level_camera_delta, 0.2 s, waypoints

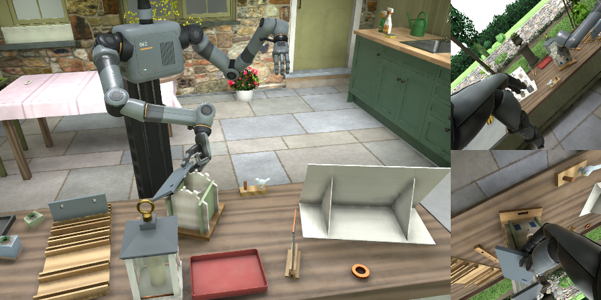R -163 644 1083, -64 28 -71, 59 78 -22, 3, tips 15 36 124, 24 54 125, 6 56 124, -14 43 56. L 227 435 1565, 0 98 -22, 3 22 98, 96, tips 17 13 122, 29 -106 123, 6 -107 125, -18 -107 121. Base. Camera 1640, -2 47 88, 100 3 0

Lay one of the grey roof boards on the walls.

R503503500499500499498t507533484i498480490m500487493r500500500 L500500500t500500500 B500500500
